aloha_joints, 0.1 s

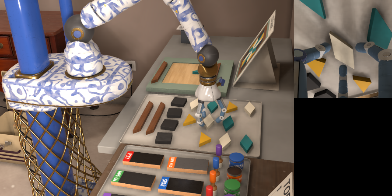R joints -16 54 -27 98 38 37 25, 546 -33 825, 1 0 -100, 55 -84 1, 55, tips 0 -35 147, 31 18 146, -31 18 147. Torso joints 586. Base. Camera 718 -1303 1594, -27 84 -46, 96 27 -7
[-0.283, 0.951, -0.476, 1.702, 0.658, 0.648, 0.433, 0.39, 0.000, -0.035, 0.147, 0.031, 0.018, 0.146, -0.031, 0.018, 0.147, 0.586, 0.000, 0.000, 0.000]

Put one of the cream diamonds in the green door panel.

[-0.279, 0.959, -0.470, 1.699, 0.664, 0.641, 0.431, 0.36, 0.000, -0.032, 0.147, 0.029, 0.017, 0.146, -0.028, 0.016, 0.147, 0.586, 0.000, 0.000, 0.000]
